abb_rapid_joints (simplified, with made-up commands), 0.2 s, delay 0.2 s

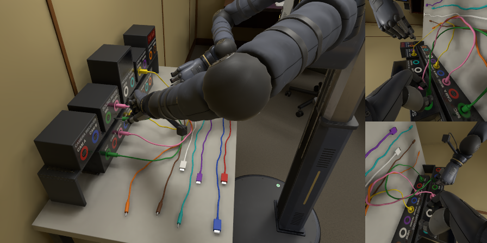R joints 51 23 -94 121 -8 -78 17, 447 18 180, 70 -28 -66, 37 93 0, 12, tips 15 28 124, 15 66 126, 6 44 74, -10 41 66, -21 40 59. L joints 82 59 -121 107 -35 -10 51, 558 205 167, 76 2 -64, -3 100 -1, 2, tips 16 -35 124, 17 -58 125, 7 -45 63, -10 -43 56, -22 -41 51. Torso joints 798. Base. Camera 265 830 673, 15 -77 -61, -98 -19 0
T_ROB_R: MoveAbsJ [50.6,23.5,-93.9,121.1,-7.9,-78.2,17.4], v10, fine, tool0;
T_ROB_R: g_MoveTo 12.5;
T_ROB_R: Set_thumb [14.6,27.5,124.1];
T_ROB_R: Set_index [15.2,66.4,125.6];
T_ROB_R: Set_middle [6.5,43.6,74.2];
T_ROB_R: Set_ring [-9.6,40.5,65.9];
T_ROB_R: Set_little [-20.9,39.5,59.3];
T_ROB_L: MoveAbsJ [82.0,59.1,-120.8,106.6,-35.0,-10.1,51.0], v10, fine, tool0;
T_ROB_L: g_MoveTo 1.8;
T_ROB_L: Set_thumb [16.5,-34.6,124.0];
T_ROB_L: Set_index [17.1,-58.0,125.4];
T_ROB_L: Set_middle [6.6,-44.7,62.6];
T_ROB_L: Set_ring [-10.1,-42.8,56.2];
T_ROB_L: Set_little [-22.2,-41.5,50.6];
Set_torso [798.4];
Set_base [0.0,0.0,0.0];

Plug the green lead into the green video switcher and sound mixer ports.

T_ROB_R: g_MoveTo 12.3;
T_ROB_R: Set_thumb [14.5,27.2,124.0];
T_ROB_R: Set_index [15.4,66.3,125.6];
T_ROB_R: Set_middle [6.4,43.6,74.3];
T_ROB_R: Set_ring [-9.7,40.5,65.4];
T_ROB_R: Set_little [-21.5,39.6,58.7];
T_ROB_L: MoveAbsJ [81.4,57.2,-119.8,103.8,-34.4,-9.7,51.4], v60, fine, tool0;
T_ROB_L: g_MoveTo 0.3;
T_ROB_L: Set_thumb [18.2,-49.7,118.9];
T_ROB_L: Set_index [19.0,-42.2,119.3];
T_ROB_L: Set_middle [6.6,-44.7,62.5];
T_ROB_L: Set_ring [-10.2,-42.7,56.5];
T_ROB_L: Set_little [-21.6,-41.5,51.0];
